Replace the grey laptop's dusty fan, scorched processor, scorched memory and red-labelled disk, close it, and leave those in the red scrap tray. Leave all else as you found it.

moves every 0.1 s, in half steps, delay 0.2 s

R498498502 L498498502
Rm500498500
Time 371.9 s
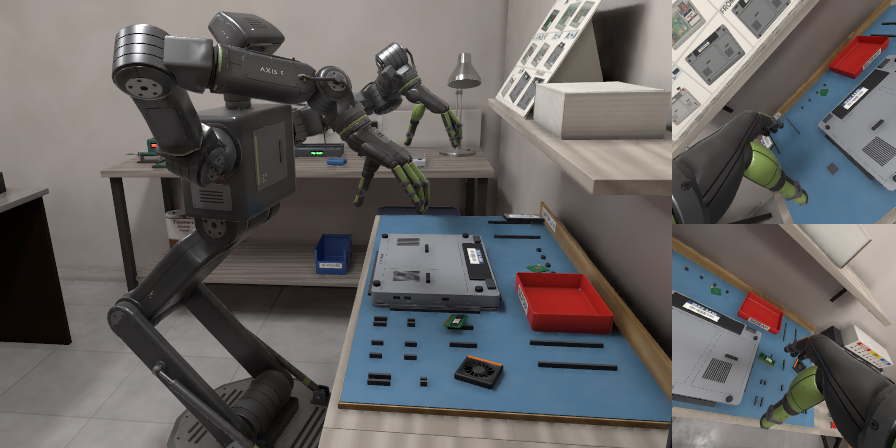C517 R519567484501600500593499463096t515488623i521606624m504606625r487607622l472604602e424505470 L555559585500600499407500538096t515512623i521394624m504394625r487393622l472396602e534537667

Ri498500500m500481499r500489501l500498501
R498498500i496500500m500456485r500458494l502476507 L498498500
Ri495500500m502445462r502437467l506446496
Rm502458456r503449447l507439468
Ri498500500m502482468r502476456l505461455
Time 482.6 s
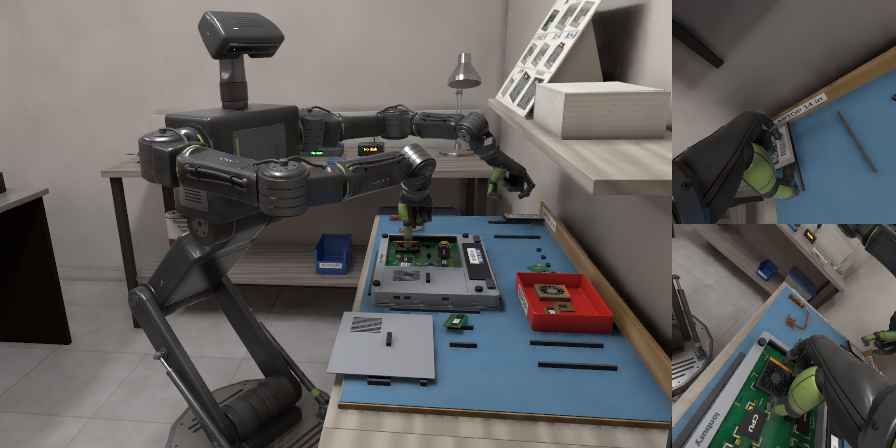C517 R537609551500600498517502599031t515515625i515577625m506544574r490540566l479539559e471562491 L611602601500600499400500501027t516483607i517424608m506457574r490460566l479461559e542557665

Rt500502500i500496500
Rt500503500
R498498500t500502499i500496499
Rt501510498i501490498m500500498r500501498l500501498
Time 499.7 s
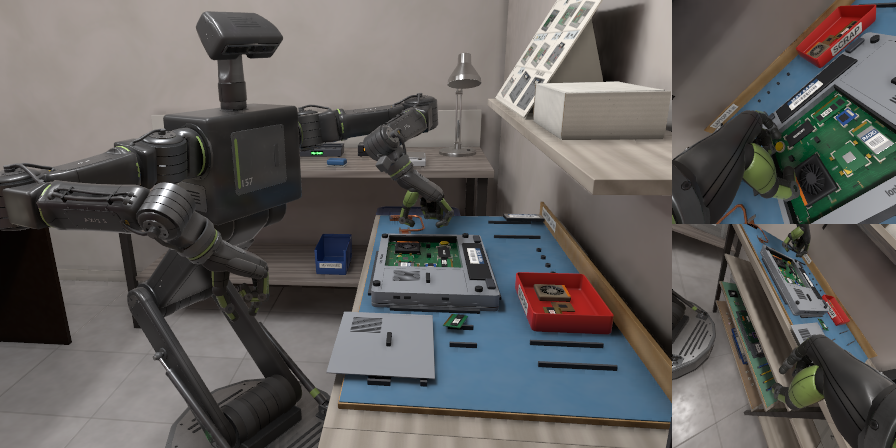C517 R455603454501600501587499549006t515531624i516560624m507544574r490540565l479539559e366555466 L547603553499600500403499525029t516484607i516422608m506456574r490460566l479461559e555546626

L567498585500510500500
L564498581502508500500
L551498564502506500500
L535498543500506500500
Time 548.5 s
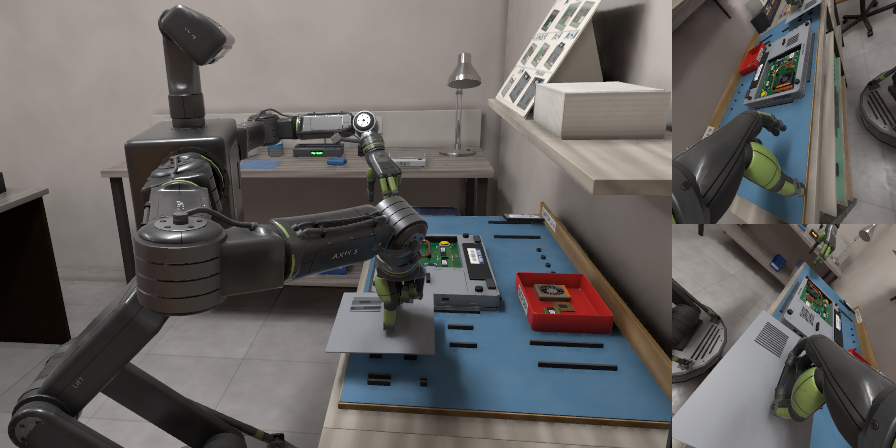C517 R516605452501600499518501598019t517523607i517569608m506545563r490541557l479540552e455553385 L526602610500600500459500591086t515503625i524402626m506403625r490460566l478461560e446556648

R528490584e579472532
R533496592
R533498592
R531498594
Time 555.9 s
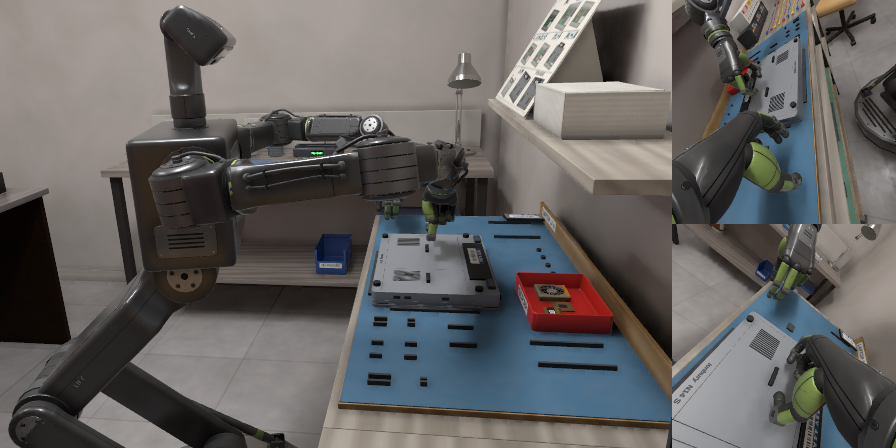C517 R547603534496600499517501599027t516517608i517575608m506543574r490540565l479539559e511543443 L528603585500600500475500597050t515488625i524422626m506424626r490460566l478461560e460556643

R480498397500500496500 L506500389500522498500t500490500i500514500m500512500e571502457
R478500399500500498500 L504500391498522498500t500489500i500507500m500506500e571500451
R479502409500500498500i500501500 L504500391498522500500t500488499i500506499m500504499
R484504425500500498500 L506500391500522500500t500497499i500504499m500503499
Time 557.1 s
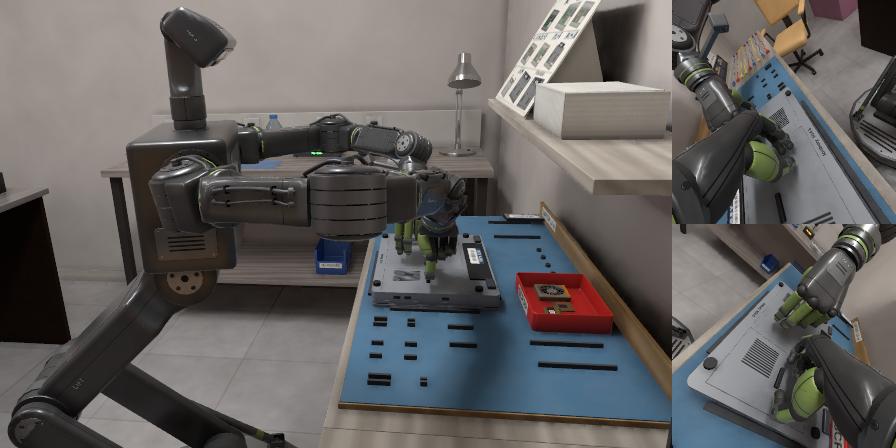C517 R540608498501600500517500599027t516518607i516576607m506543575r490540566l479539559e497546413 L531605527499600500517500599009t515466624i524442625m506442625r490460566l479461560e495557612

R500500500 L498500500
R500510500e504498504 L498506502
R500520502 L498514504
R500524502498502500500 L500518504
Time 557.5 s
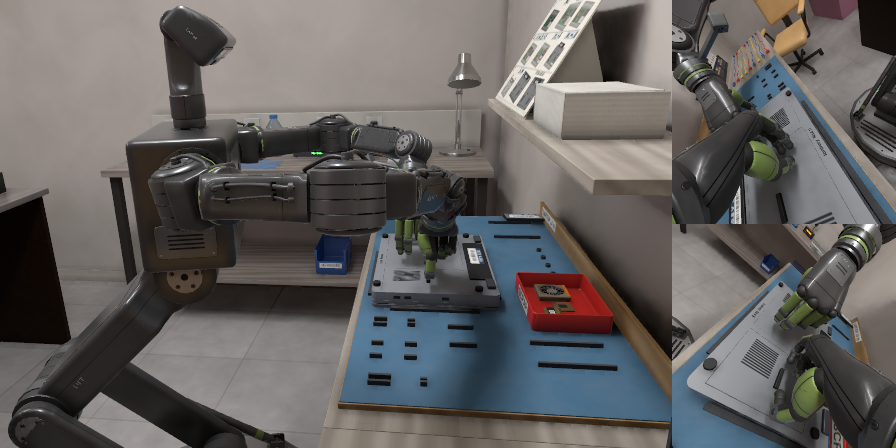C517 R540608498501600500517500599027t516518607i516576607m506543575r490540566l479539559e497546413 L531605527500600500517500599008t515465624i524441625m506441625r490460566l479461560e495557612

R500524502 L500518502
R500510502
L498504500
hold
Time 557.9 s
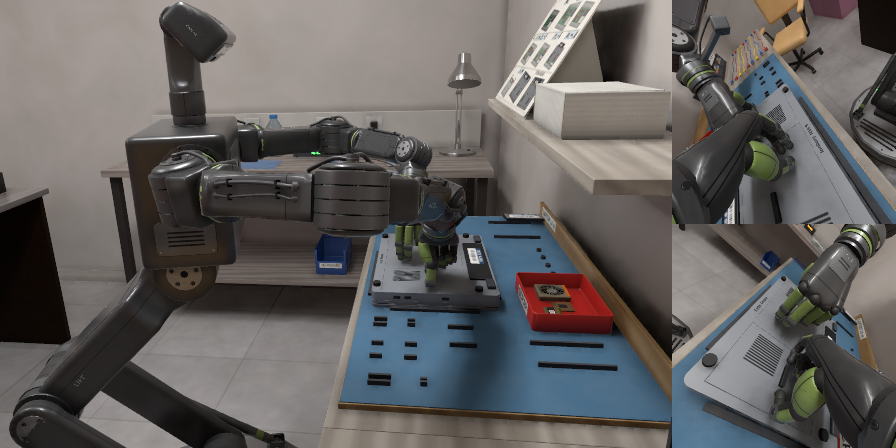C517 R541613499500600499518501598027t516518607i517575606m506543575r490540566l479539559e498547414 L531608527500600500517500599008t515465624i524442625m506442625r490460566l479461560e495558612

Rt499500500i499502502
Rt501505500i500496502
Ri500496501
Rt501505500i500496501
Rt500498500i500495501 Lt499500501i500500501
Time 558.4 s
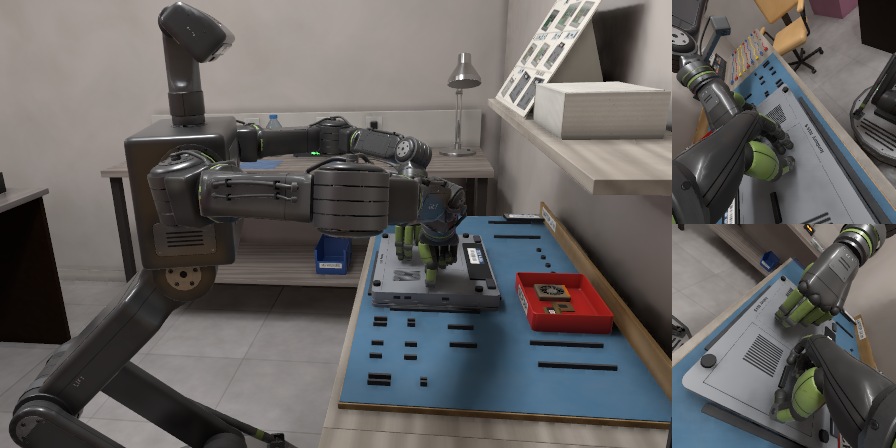C517 R541613499501600499518501598023t516521607i517573607m506543575r490540566l479539559e499547415 L531608527500600500517500599008t515465624i524442625m506441625r490460566l479461560e495558612

R498504496
Ri501495501
Ri501495501
Ri500498501
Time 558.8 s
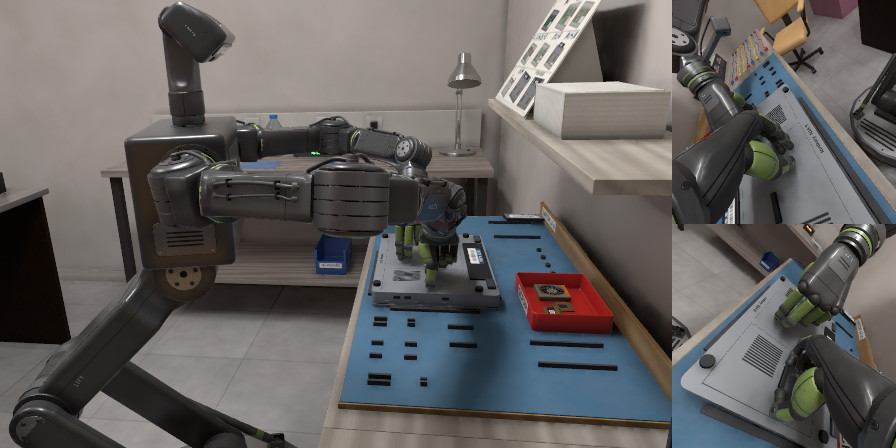C517 R541613499501600499518500598023t516519607i517570607m506543575r490540566l479539559e499547414 L531608527500600500517500599008t515464625i524442626m506441625r490460566l479461560e495558612

Rt501511497i501490496m500500498r500500499l500500499
Rt502523492i503481490m500500497r500500497l500500498 Lt499501500
Rt504530487i506474483m500500497l501500497 Li500500499
Ri506474484m500500497r500500497 Lt499501499
Rt503530487i506472483m500500497r500500497l501501497 Li500499499
Rm500500497r500500497 Li500499500
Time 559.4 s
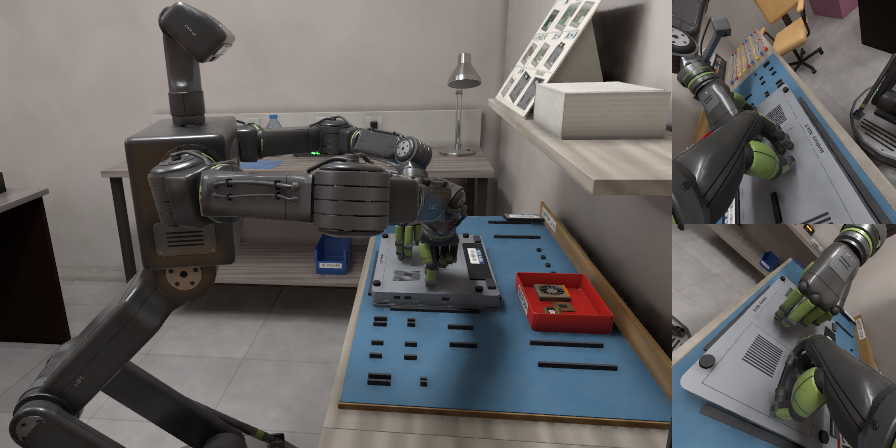C517 R541613499501600499518501598019t516522606i517568607m506543572r490540564l479539557e499547415 L531608527500600500517500599008t515464625i524442626m506441625r490460566l479461560e495558612

Rm500500497r500500497l500500498
Rt503529486i506471482m500500497r500500497l500500498 Lt500496499i500501500m500502499r500500499l500500499
R496500498 L498508500t501488496i499505498m500506497r500500497l500500497
R498494498m500500497r500501498l500501498 L498512500t502480493i498508497m499509496l501500497
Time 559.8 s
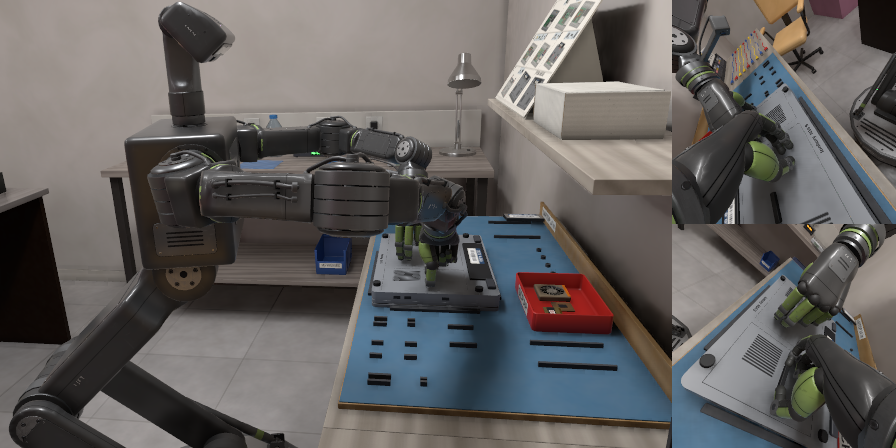C517 R541613499501600499518501598019t517523607i517569608m506543568r491540560l479540554e499547415 L531608527500600500517500599008t515465624i524442625m506442625r490460566l479461560e495558612

R498490498 L498516502i498508497r500500497
R498484498 L500518506t501490496r500500497l501499497
R498480498i506471480m500501498r499501499l500501499 Lt499511504i501497502m501494503r500500502l500500502
R498476500 Lr500499503l500500502
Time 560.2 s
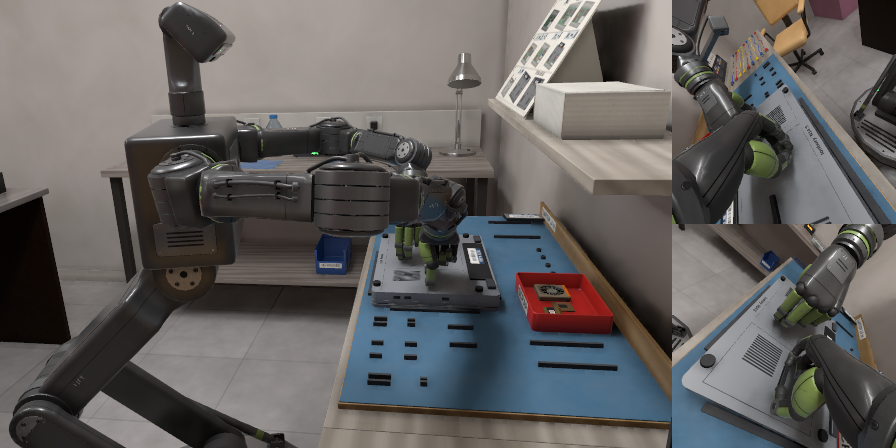C517 R541613499500600499518501598018t516524608i517569609m506544565r491541558l479541552e499546415 L531609526500600499517501599000t516453620i523445623m505448622r490460563l479461557e495559612

Ri507469478r499501499 Li501496503l500501504
R498492500 Lt499509503i501495503r500500502
Lt499510503i501494503m500496502l500500501
Rt503528484i507470480r500502499 Lt499510502i501493502
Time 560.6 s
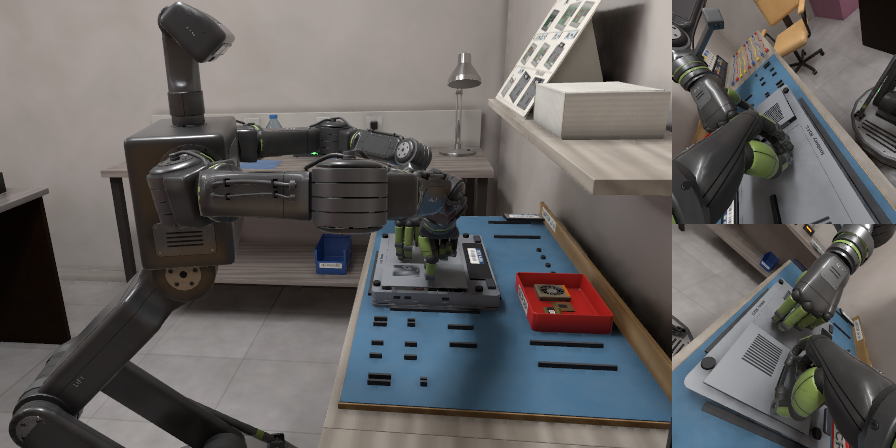C517 R540609498501600499518501598018t517524608i517569609m506545563r490542557l478541551e498545414 L531608526500600498517502599000t516458623i523445624m506444624r490459565l479461559e495559612

Lt499510502i501492502m500497501
Lt499511502m500497501
Li502491502
R502500502 Lt499511502
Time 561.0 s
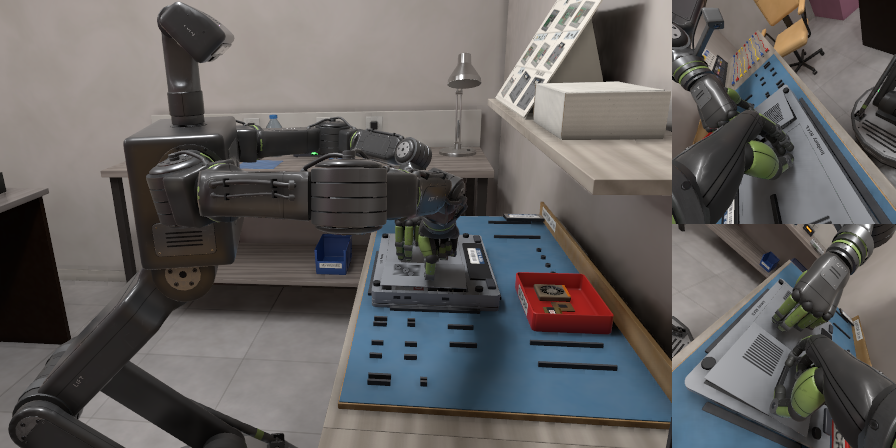C517 R540609498501600499518501598018t517524608i517569609m506545563r490543556l478542551e498545414 L531608527500600498517501599002t515461623i523445625m506442625r490460566l479461560e495559612

Lt499511502i502491502
Lt499512503
Li502490503
hold
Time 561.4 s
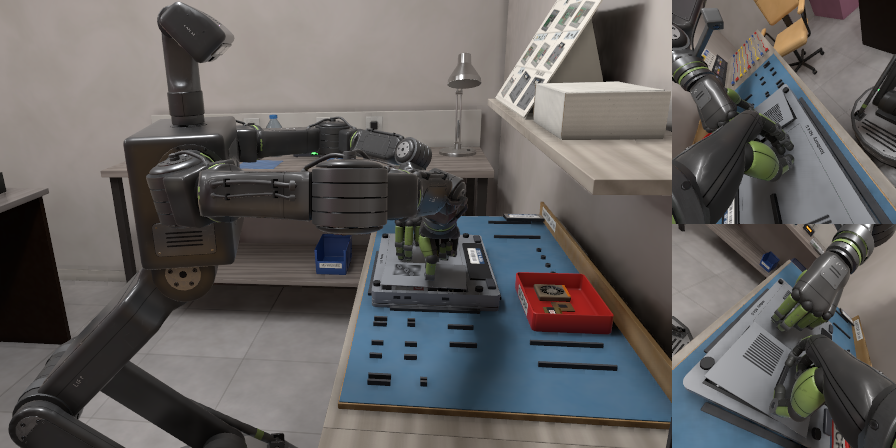C517 R541610499500600499518501598018t518524608i517569609m506545563r490543556l478542551e498546414 L531608527500600499517501599005t515462623i524444624m506442625r490460566l479461560e495559612

R497494492t501524487i506474483 L498516504t498513503m500498502
R494486476t500521489i505476486 L498508504t498514503i501490503
R494472470t500520491i505478488 L498504504t498513503
R496458476t499518491i504479488 Li501492502
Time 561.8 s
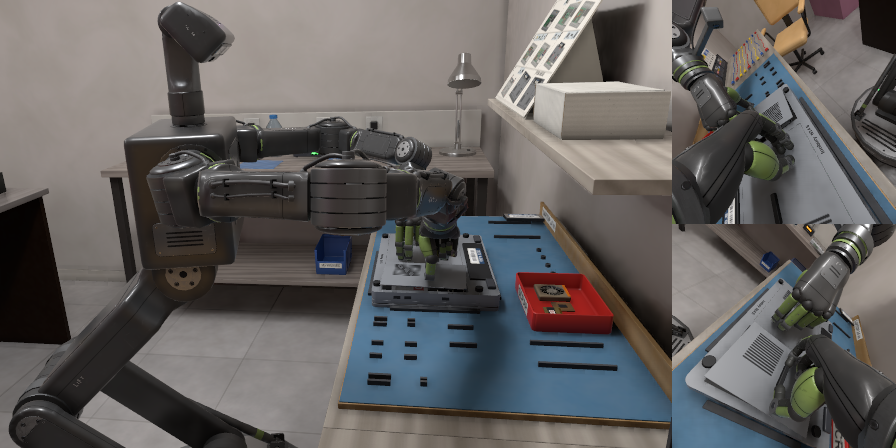C517 R540609497500600499518501598019t518523608i517569608m506545563r490543556l478542551e498545414 L531608527500600499517501599008t515464624i524442625m506441626r490460566l479461560e495559612

R494460470500500502500t499517492i504480489 L496506502t499506501i501494501
R488478453t499516492i504481490e470494468 Lt499504501i501496501
R485492429t500516493e457498457 Lt500502500i501498500m500501499
R481496409t500515493i503482490 Lt500501500
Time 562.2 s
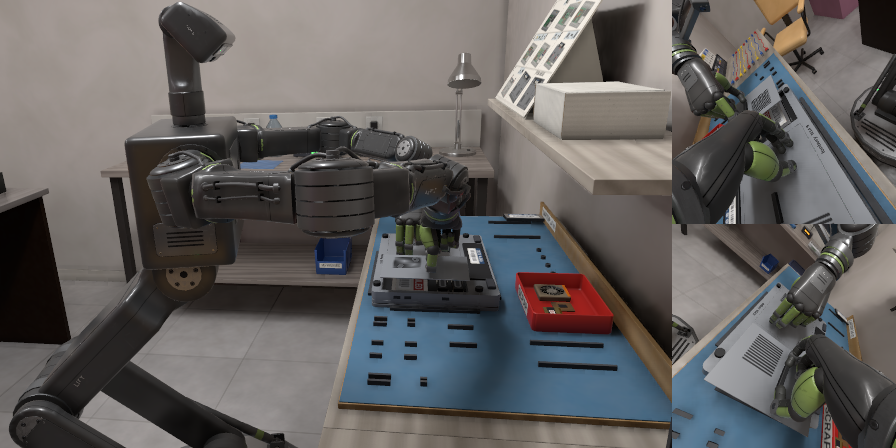C517 R539602490500600499518501598019t517523608i517569608m506545563r490543556l478542551e493544409 L531608527500600499517501599017t514471626i524437627m506440627r490460566l479461560e495558612

R481498401i503482491 Lt500501500i500500499
R481500403 Lt500499500i500501500
R484512415 Lt500497500i500502500m500501500
R487534435t500514494 Lt501496499i499504499
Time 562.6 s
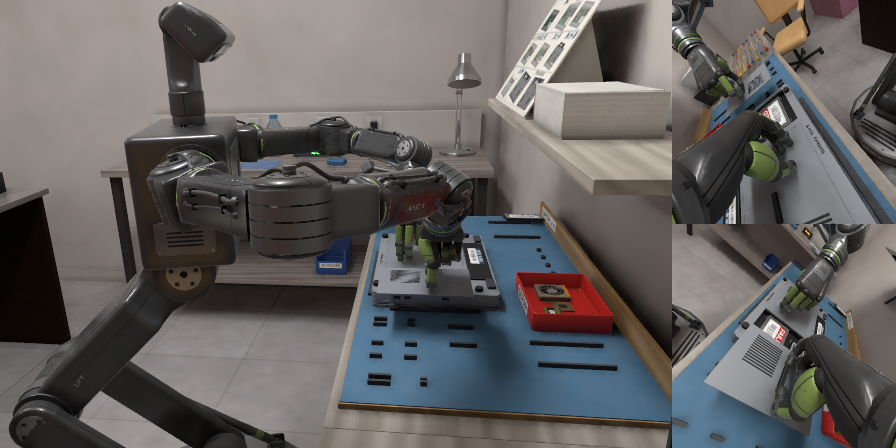C517 R535602470500600499518501598019t516523607i517569608m506545563r490543556l478542551e481546397 L531608527500600500517500599017t514471626i525437626m506441626r490460566l479461560e495558612

R491554461 Lt501495499i499505499
R495566484e498516498 Lt501494499
R498560498e504510502 Lt502493499
R500542502e504506502
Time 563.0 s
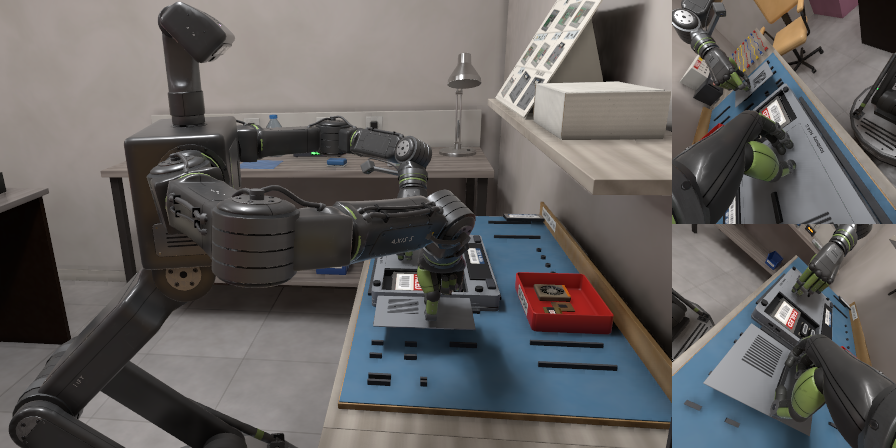C517 R533613457499600499518501598019t516523607i517569608m506545563r490543556l478542551e472551391 L531608527500600500517500599013t514470626i524442626m506442626r490460566l479461560e495558612

R498522502 Lt502493498
R498506502 Lt502492498
Lt502492498
Lt501494498
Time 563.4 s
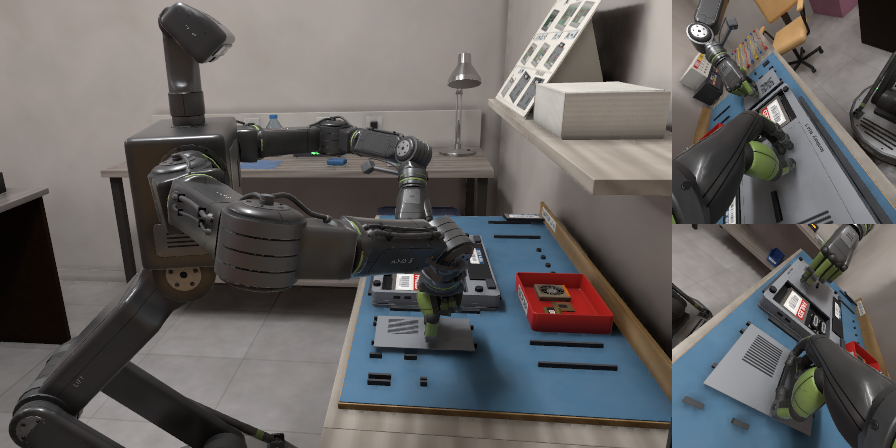C517 R533619457500600499518501598019t516523607i517569608m506545563r490543556l478542551e473552392 L531608527500600500517500599010t515467625i524442626m506442626r490460566l479461560e495558612

Li500498500m500499500
Lt499502500i501498500
R498500502 Lt499504501i501497500m500498500
R498498502t501507498i502491497 L498502502t499504501i501497501
Rt500501500i500499500 Lt499504501
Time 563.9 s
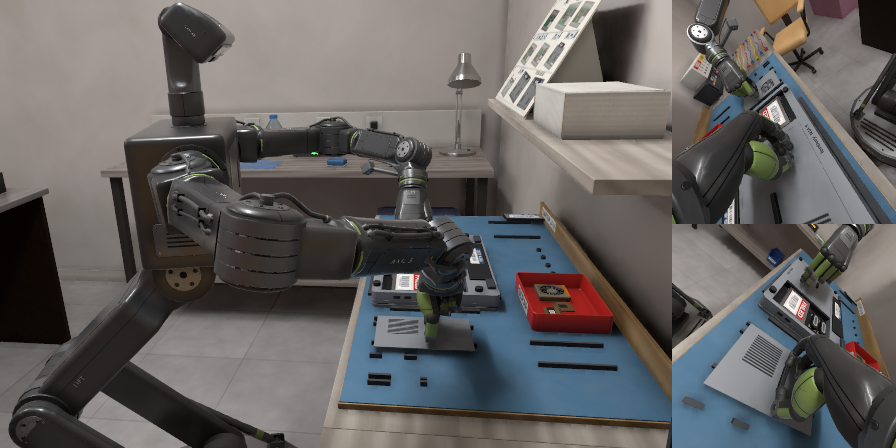C517 R533618457500600499518501598019t516523607i517569608m506545563r490543556l478542551e473552392 L531608527500600500517500599003t516461623i524443624m506443625r490460566l479461560e495559612

Rt500498500i500502500 Lm501498501
Rt499495500i499504500 Lt499504502i501496502
R498498500t499493500i499508500m500499503r500499502l500499502 Lt499504502m500499501
Ri499508500m500500506r500496503l500499504 Lt499505501
Rt501499499i499507499m500498507r500499505l500499503 Lt499505501
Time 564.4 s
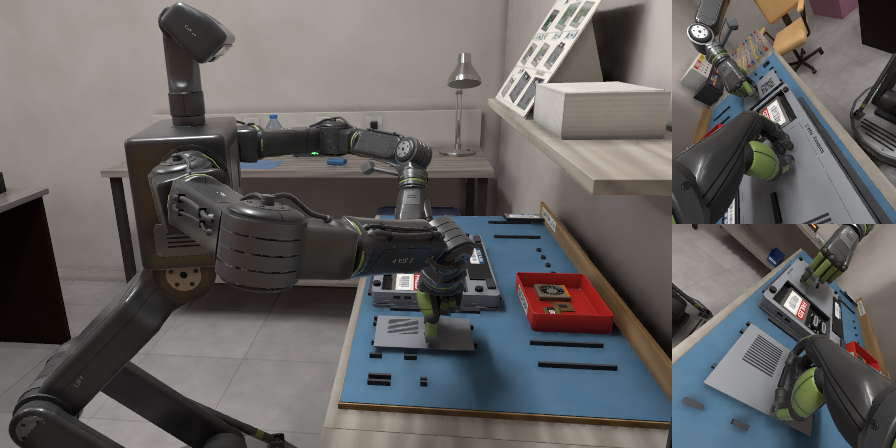C517 R533619457500600499518501598025t515518607i517573608m506544564r490543556l478541551e473552392 L531608527500600500517500599006t515463624i524443625m507441625r490460566l479461560e495558612

Rm500500506r500499503l501499505 Lt499505501i500496501
Rm500500505r500501505 Lm500501500
Ri500498500m500501504l501499504
hold
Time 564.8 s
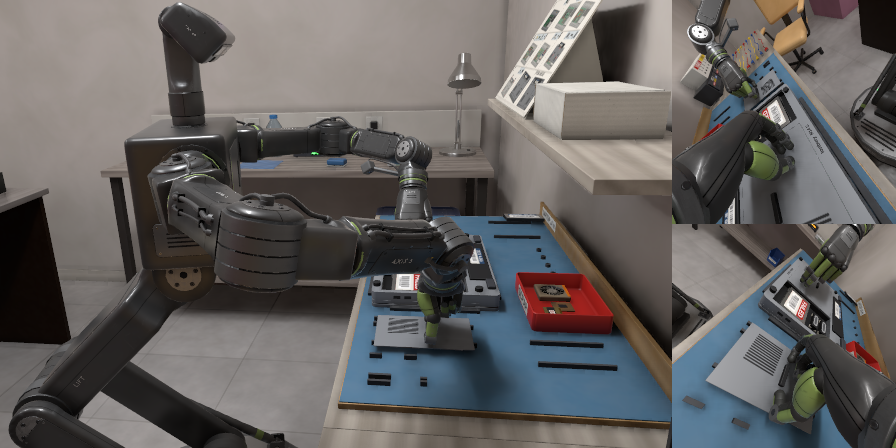C517 R533619457500600499518501598029t516517606i516579607m506543571r490541561l478540556e473552392 L531608527500600500517500599008t515465624i524442626m506441626r490460566l479461560e495558612

Rr500500502
Ri500499500l500500501 Lt500504501
hold
Rr500499501
R498496502 Li501496500
hold
Li501497500
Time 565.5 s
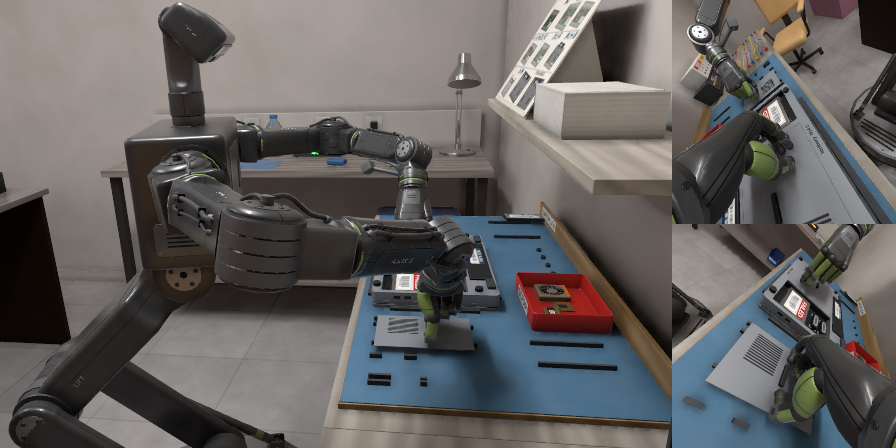C517 R533619457500600499518501598028t516517606i516577607m506544574r490541566l479539560e473552392 L531608527500600500517500599008t515465625i523442626m506442626r490460566l479461560e495558612

hold
Li500501500
R498496502t500498500i500501500 Lt500504500
R498482502 Li500502500
R498468500
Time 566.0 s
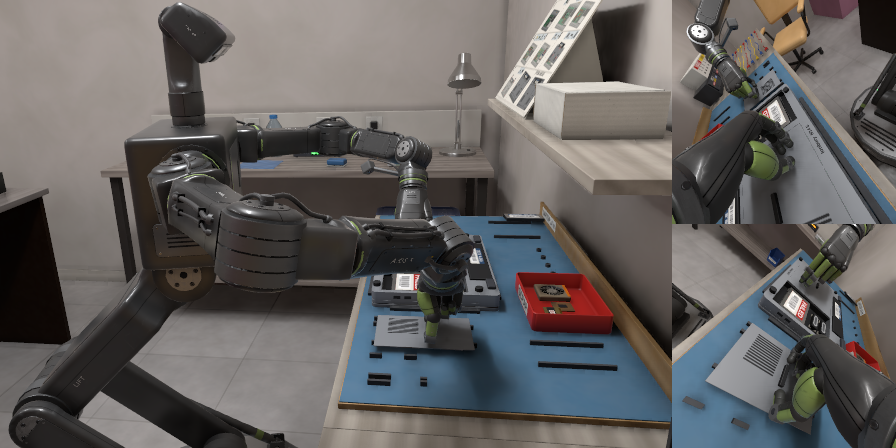C517 R533618457500600499518501598028t516517606i516577607m506544574r490540566l479539560e473552392 L531608527500600500517500599010t515465625i524439626m506442626r490460566l479461560e495558612

R498456500t500499500 Li500502500
R498450502 Lt500501501
R498454502 Lt500500501i499502500
R498464502 Li499503500
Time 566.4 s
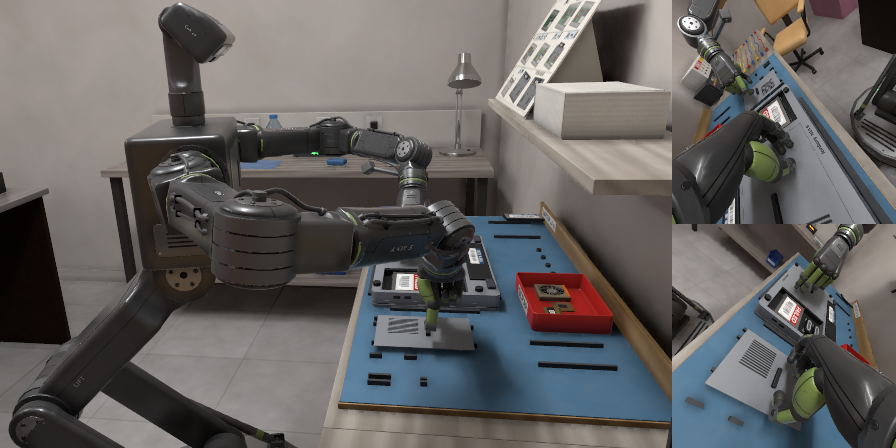C517 R533610457500600499518501598030t516516607i516578607m506544574r490540566l479539560e471550391 L531608527500600499517501599012t515468624i524440626m506442626r490460566l479461560e495559612

R498480502 Lt500499500
Li500501500
hold
Li500500499
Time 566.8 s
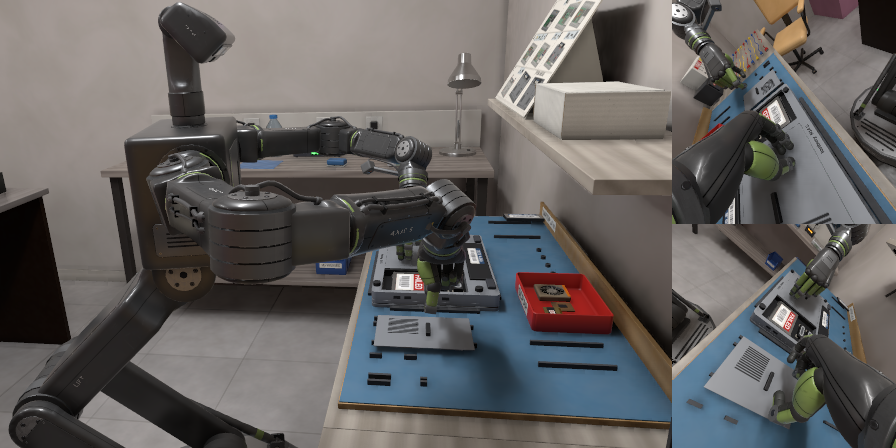C517 R533605457500600499518501598030t516516607i516578607m506544574r490540566l479539560e471549391 L531608527500600500517500599009t515466625i524442626m506442626r490460566l479461560e495558612

Lt500499500
Rt501498504i500503506m500500504
Rt503491512i501512514m499505522
Rt500482516i502522516m498523542
Rt498476512i504523510m497554545
Rt499482505i506511504m499551529
Rt498490500i506505500m503537508 Lt500499500
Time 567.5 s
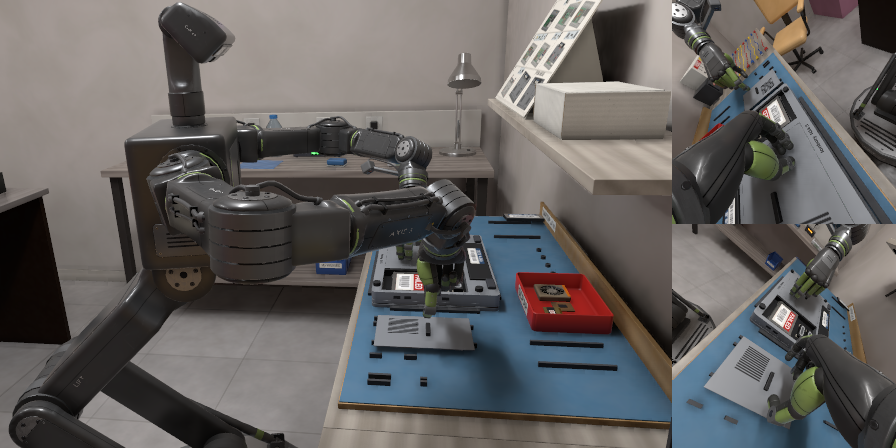C517 R533605457500600499518501598048t518507619i516591622m505548598r490540566l479539560e471549391 L531608527500600500517500599008t515465625i524442625m506442626r490460566l479461560e495558612

Rt499496499m503518499 Lt500499499
Rm502509499
R498496504500502498500t499505501i500495501m500494500
R497496514500514498500t500511501i500488501m500488500
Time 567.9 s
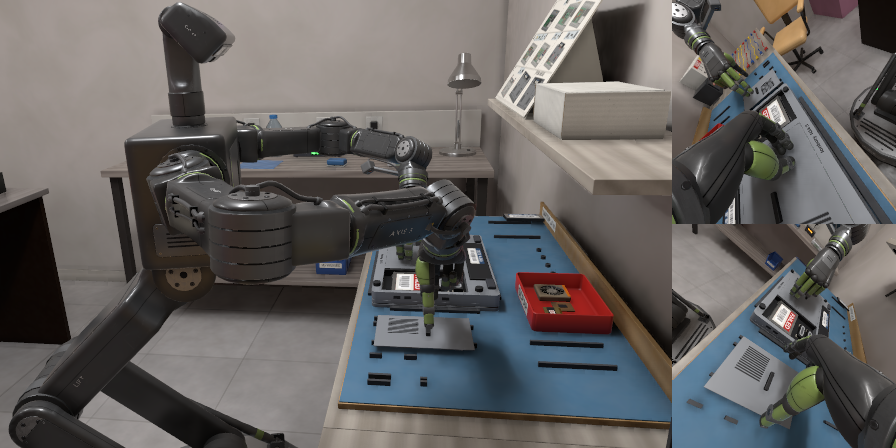C517 R533605457500600499518501598096t516488623i523605625m506602626r490540566l479539560e471549391 L531608527500600500517500599008t515465625i524442625m506442626r490460566l479461560e495558612

R498496526500526500500t500514501i500487501m500488500 Lt500498500m500499500
R497498540498542500500t500505501i500499500m500501500e502488502
R496498552498556498500t500514501i500495501m500495500r500500498l500500498e506480506
R496496558500560498500t500504500i500499500m500497500r500500501l501500500
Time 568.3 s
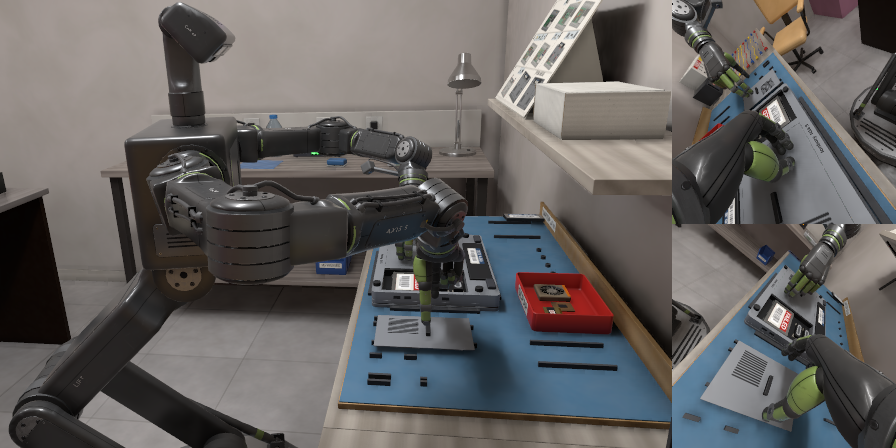C517 R533605460500600499528501596081t515498624i523594626m506594625r490540566l479539560e470549391 L531608527500600500517500599008t515466624i524442625m506442625r490460566l479461560e495558612

R496496558502560498500t500515499i500492500m500491499r500500498l500500498 Lt500498500
R496496556500560498500t500496499i500503499m500499500r500500501l500500501e538494523
R496496558500562500500i500500499e553500532 Lt501498500
R498496560502564500500e566496547
